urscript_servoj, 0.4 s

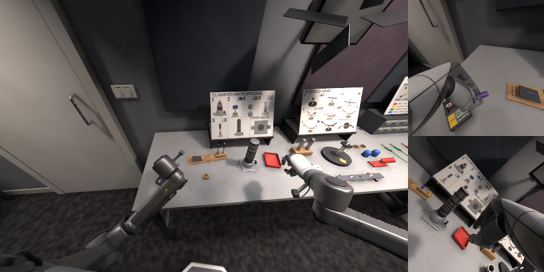R joints 12 73 -47 128 -15 -48 76, 563 -329 182, 48 -8 -88, 86 23 45, 7, tips 16 34 135, 17 66 135, 6 47 81, -11 44 72. L joints 11 20 -30 114 -13 -93 99, 583 222 79, 32 -28 -91, -55 -83 6, 2, tips 16 -37 134, 18 -62 135, 7 -48 68, -11 -46 61. Torso joints 801. Base. Camera 138 7 708, 75 8 -66, 11 -99 0
servoj([0.2078, 1.2679, -0.8258, 2.2320, -0.2696, -0.8415, 1.3301]) # right
rq_move(238) # right
set_thumb([0.016, 0.034, 0.135]) # right
set_index([0.017, 0.066, 0.135]) # right
set_middle([0.006, 0.047, 0.081]) # right
set_ring([-0.011, 0.044, 0.072]) # right
servoj([0.1909, 0.3413, -0.5309, 1.9930, -0.2183, -1.6156, 1.7296]) # left
rq_move(251) # left
set_thumb([0.016, -0.037, 0.134]) # left
set_index([0.018, -0.062, 0.135]) # left
set_middle([0.007, -0.048, 0.068]) # left
set_ring([-0.011, -0.046, 0.061]) # left
set_torso([0.801])
set_base([0.000, 0.000, 0.0000])

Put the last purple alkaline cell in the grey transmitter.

servoj([0.2097, 1.2675, -0.8265, 2.2309, -0.2679, -0.8419, 1.3292]) # right
rq_move(237) # right
set_index([0.016, 0.067, 0.135]) # right
set_middle([0.006, 0.047, 0.080]) # right
set_ring([-0.011, 0.044, 0.071]) # right
servoj([0.0456, 0.3236, -0.4231, 2.0669, -0.2413, -1.6714, 1.8229]) # left
rq_move(255) # left
set_thumb([0.017, -0.049, 0.130]) # left
set_index([0.019, -0.051, 0.132]) # left
set_middle([0.007, -0.048, 0.069]) # left
set_base([0.000, 0.000, 0.0001])
